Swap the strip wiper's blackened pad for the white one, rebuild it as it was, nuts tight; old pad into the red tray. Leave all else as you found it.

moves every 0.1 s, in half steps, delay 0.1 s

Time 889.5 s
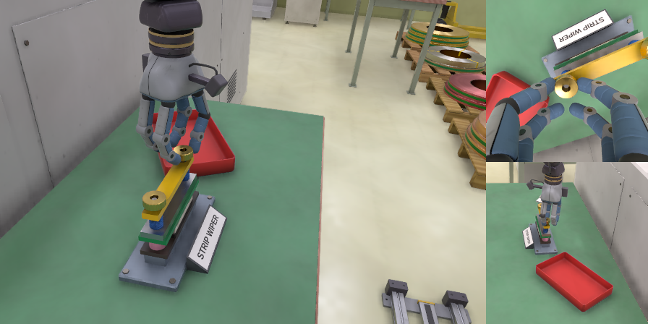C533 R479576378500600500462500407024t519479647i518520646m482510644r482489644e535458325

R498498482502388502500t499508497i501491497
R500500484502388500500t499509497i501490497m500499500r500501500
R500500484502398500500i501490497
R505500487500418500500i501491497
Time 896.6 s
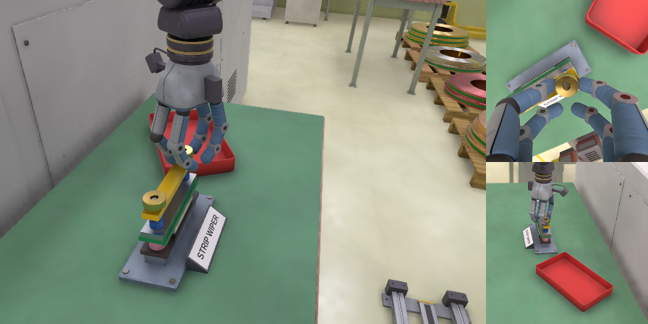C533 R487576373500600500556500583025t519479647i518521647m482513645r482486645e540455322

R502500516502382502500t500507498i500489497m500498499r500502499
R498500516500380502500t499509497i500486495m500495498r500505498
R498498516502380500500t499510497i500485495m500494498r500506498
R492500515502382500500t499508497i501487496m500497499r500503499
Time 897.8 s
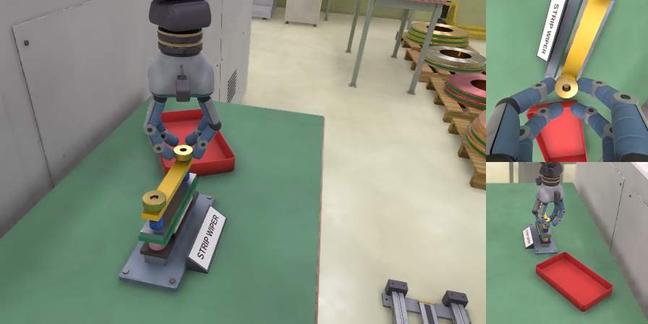C533 R482576380500600500405500470025t519480647i518521647m482512644r482487645e536458326

R484498488502380502500i501492498
R488500485502382502500t499505498i501494498m500504501r500496501
R490498485502382502500i501495498
R498500482500382500500t500509498i501490497m500498500r500502500
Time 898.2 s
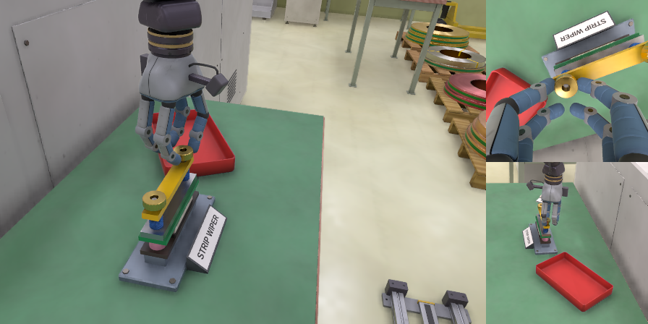C533 R479576378500600500458500409025t519479647i518520647m482511644r482488644e535458325

R502500480500382500500t500507498i501492498m500499500r500501500
R502500482500394500500t500508497i501490497m500497499r500502499
R503500488500414500500t499508497i501490497r500501499
R503500492500444500500t499509497i501490497m500498499r500502499
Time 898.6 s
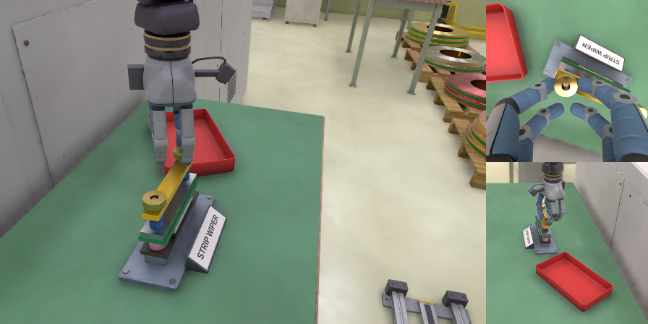C533 R479576374500600500542500409025t519479647i518520647m482511644r482488644e536457323

R504500496500474500500i501491497m500499500r500501500
Rt500507498i501493498m500502501r500498501
R500500500t500508497i501491497m500501500r500499500
Rt499509497i501490497m500499500r500501500
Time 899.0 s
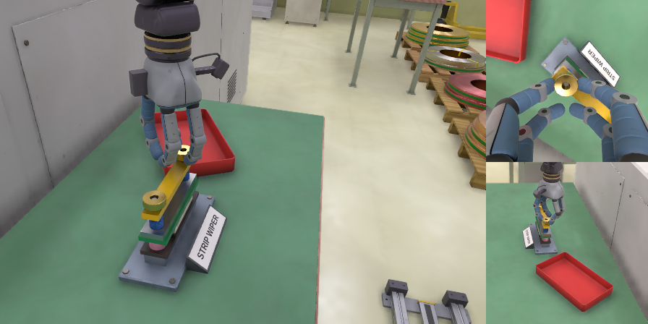C533 R480576373500600500558500418024t519479647i518520647m482511644r482488644e536457322

R500500500500504500500t500505499i501495499
R500500500500508500500t500499500i500499500m500499500r500501500
R498500502500520500500i500501500m500501500r500499500
R496500504500534500500t500499500m500502500r500498500
R497500508500560500500i500501500m500503500r500497500
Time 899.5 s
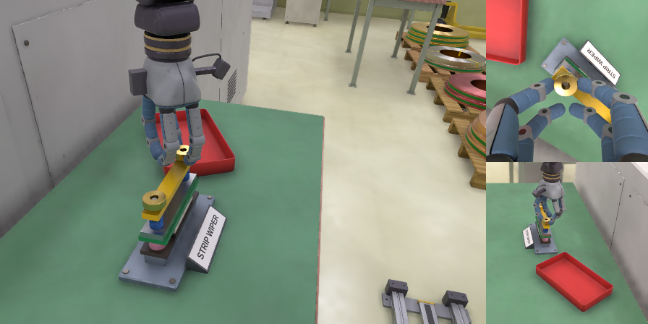C533 R479576373500600500550500413027t519477647i518521647m482510644r482489644e536457323

R497500512500588500500t500499500i500501500
R498500516500606500500t500495500i500505500m500506501r500494501
R500500518498614500500t500492499i500507500m500512502r500488502
R504500518498616500500t500494499m500513502r500487502
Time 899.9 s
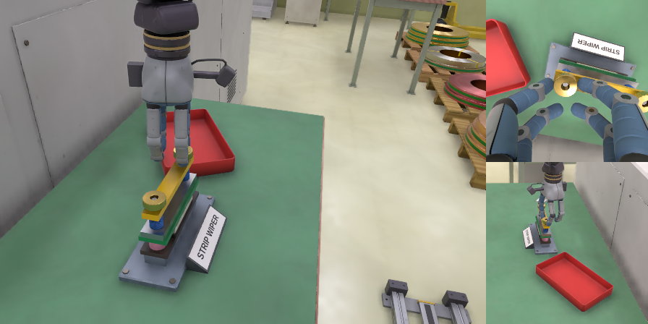C533 R479576376500600500490500401033t519474647i518524647m482514644r482485644e535458324

R508500517498616500500t500499500m500511502r500490502
R512500515500614500500r500494501
R514500513500616500500
R515500506500616498500
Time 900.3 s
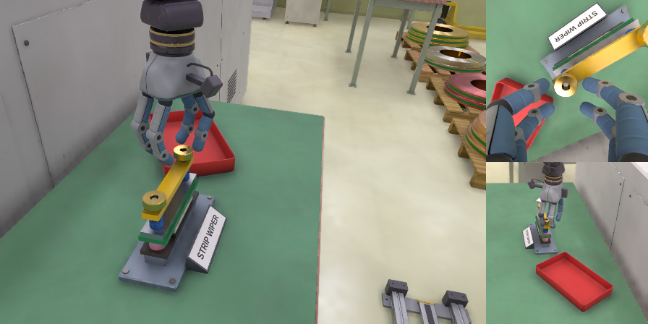C533 R480576379500600500427500431041t519471647i518528647m482526646r482474646e536458325

R517502504498616498500
R518502502498614500500m500501500
R518500500500616500500
R515498494500616500500
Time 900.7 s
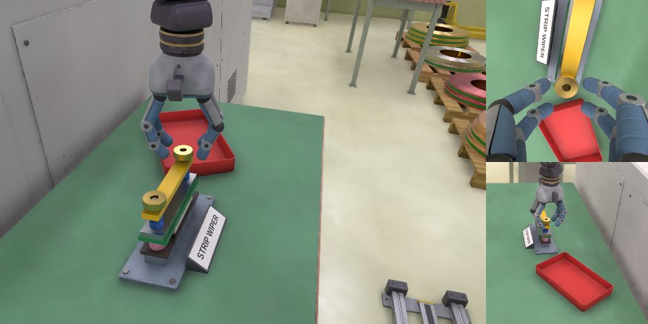C533 R484576380500600500401500515041t519472647i518528647m482527646r482473646e538457325

R515500490500616500500
R513500488498614500500
R511500487498614500500
R507500489498592500500
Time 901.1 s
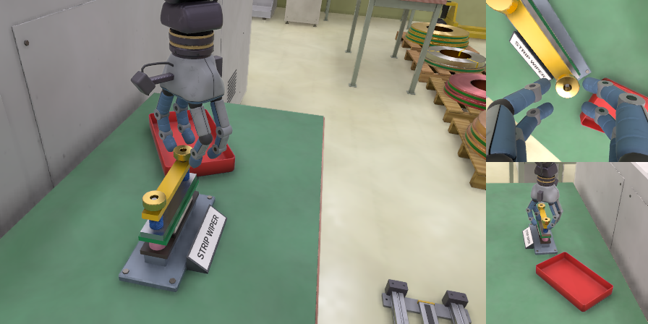C533 R487576378500600500443500582041t519472647i518528647m482528646r482473646e540456324

R503500494500548500500
R500500498500514500500
hold
R500500500
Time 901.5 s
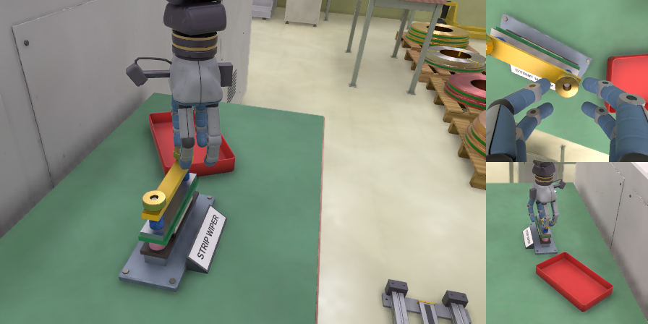C533 R487576377500600500471500596041t519472647i518528647m482528646r482473646e540456323

Rt500504499i500496499m500497500r500503500
Rt500506499i500494499m500494500r500504500
Rt500506500i500495500m500491500r500504500
Rt500504500i500496500m500496500r500504500
Rt500504500i500496500m500496500r500504500
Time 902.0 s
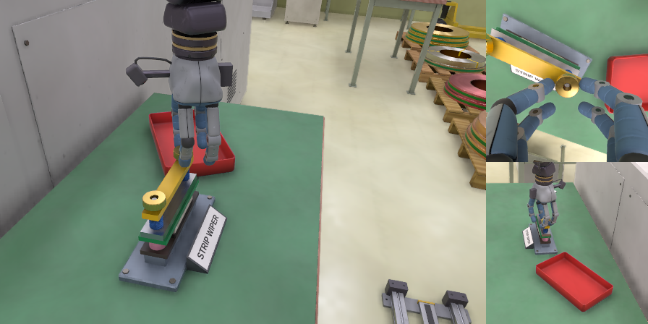C533 R488576377500600500471500596029t519478647i518523646m482521646r482477646e540456323

Rt500504500i500495500m500497500r500504500
Ri500501500r500504500
Rt500503499i500494498m500495499r500504499
Rt500507497i500487496m500490497r500510497
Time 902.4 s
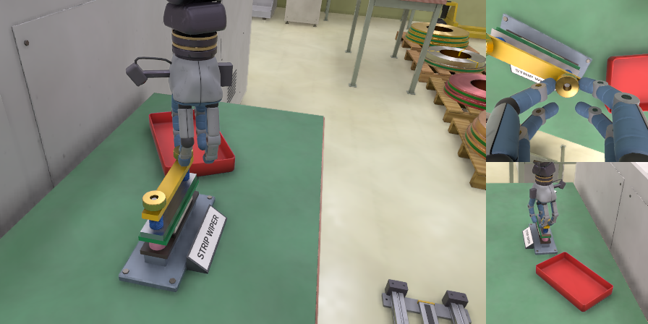C533 R488576377500600500471500596027t519480647i518523647m482518646r482481646e540456323

Rt500511496i500482494m500486495r500514495
R500500502500496500500m500489495
R500500502500486500500t499512496i500482494m500491497r500509497
R498500504500468500500m500496499r500504499
